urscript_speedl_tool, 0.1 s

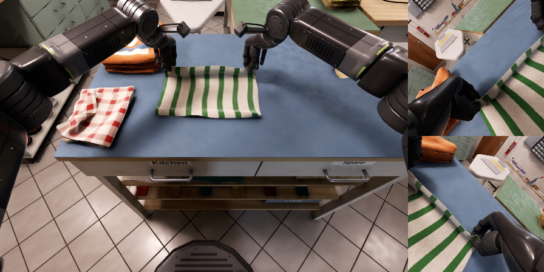R 154 402 565, 0 100 -5, -20 5 98, 0, tips 15 44 122, 21 57 125, 4 54 124, -13 51 122, -27 53 109. L -115 403 569, -1 100 -4, -22 -5 -98, 0, tips 14 -44 122, 21 -55 125, 4 -56 124, -12 -52 122, -27 -54 109. Base. Head 0 49. Camera 1305, 0 82 58, 100 0 0

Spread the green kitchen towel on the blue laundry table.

speedl(in_tool([-0.002, 0.005, 0.016, 0.07, -0.06, 0.00]), a=5) # right
rq_move(255) # right
set_thumb([0.000, 0.000, 0.000]) # right
set_index([0.000, 0.000, 0.000]) # right
set_middle([0.000, 0.000, 0.000]) # right
set_ring([0.000, 0.000, 0.000]) # right
set_little([0.000, 0.000, 0.000]) # right
speedl(in_tool([-0.001, -0.010, 0.023, 0.00, 0.00, 0.00]), a=5) # left
rq_move(255) # left
set_thumb([0.000, 0.000, 0.000]) # left
set_index([0.000, 0.000, 0.000]) # left
set_middle([0.000, 0.000, 0.000]) # left
set_ring([0.000, 0.000, 0.000]) # left
set_little([0.000, 0.000, 0.000]) # left
set_base([0.000, 0.000, 0.00])
set_head([0.00, 0.00])
